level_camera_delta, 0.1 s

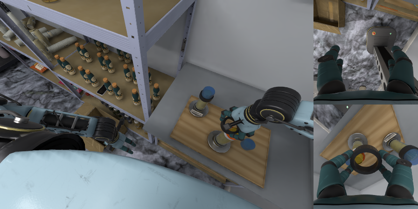R 300 482 184, 5 99 14, -37 -12 92, 53, tips 19 -34 130, 19 35 131, -19 36 131, -19 -34 131. L -181 645 146, 0 100 0, 95 0 -31, 112, tips 19 66 131, 19 -66 131, -19 -66 131, -19 66 131. Base. Camera 727, 0 86 50, 100 0 0

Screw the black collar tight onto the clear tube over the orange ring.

R542501488501487497485t499519495i500468490m500468491r500532490 L500500500 B500500500
